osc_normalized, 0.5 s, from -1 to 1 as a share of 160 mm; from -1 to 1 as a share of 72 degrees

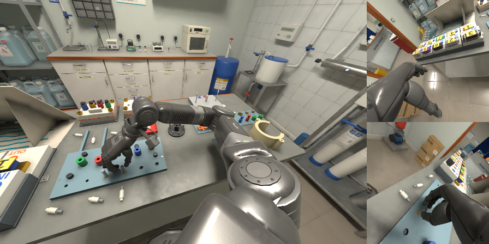R 383 -103 60, 1 5 -100, 26 96 5, 13, tips 15 34 125, 24 61 126, 6 62 125, -10 40 66, -21 39 60. L 260 523 329, 0 0 -100, -100 0 0, 96, tips 15 12 123, 21 -106 124, 4 -106 125, -13 -107 122, -28 -104 102. Base. Head -48 38. Camera 100 -63 473, 46 -59 -66, -74 -67 8

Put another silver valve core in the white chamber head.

[0.000, -0.001, -0.018, 0.000, 0.000, 0.000, 1.00, 0.001, 0.042, -0.002, -0.002, -0.046, 0.001, 0.000, -0.037, 0.001, 0.000, 0.000, 0.000, 0.000, 0.000, 0.000, 0.000, 0.000, 0.000, 0.000, 0.000, 0.000, -1.00, 0.000, 0.000, 0.000, 0.000, 0.000, 0.000, 0.000, 0.000, 0.000, 0.000, 0.000, 0.000, 0.000, 0.000, 0.000, 0.000, 0.000, 0.000, 0.000, 0.000]
